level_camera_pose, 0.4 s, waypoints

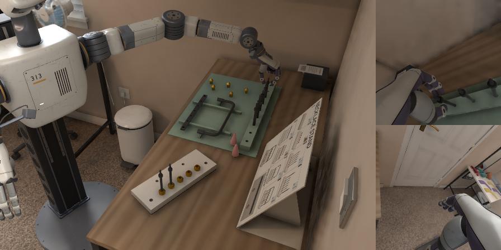R -437 655 547, 0 100 0, 39 0 -92, 96, tips 15 -12 123, 21 106 124, 4 106 125, -13 107 122, -28 104 102. L 352 781 1286, 0 100 0, -99 0 14, 22, tips 15 -28 124, 24 -65 126, 6 -65 126, -10 -40 66, -22 -39 60. Base. Camera 897, 0 62 78, 100 1 0
R391664387500600500539500408096t500500500i500500500m500500500r500500500l500500500 L588695571500600500401500514022t500500500i500500500m500500500r500500500l500500500 B500500500

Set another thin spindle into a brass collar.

L588695571500600500401500514000t500492501i500511500m500511500
